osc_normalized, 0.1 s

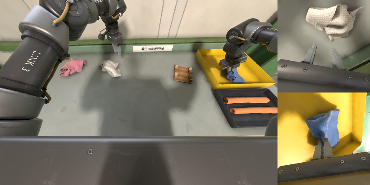R 585 -626 57, 2 -58 -82, 3 -82 58, 4. L 684 144 126, 0 0 -100, 77 64 0, 40. Base. Head 0 58. Camera 119 -1 513, 53 0 -85, 0 -100 0

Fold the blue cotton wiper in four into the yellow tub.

[-0.002, 0.060, -0.035, 0.000, 0.000, 0.000, 0.93, 0.000, 0.000, 0.000, 0.000, 0.000, 0.000, 0.27, 0.000, 0.000, 0.000, 0.000, 0.000]
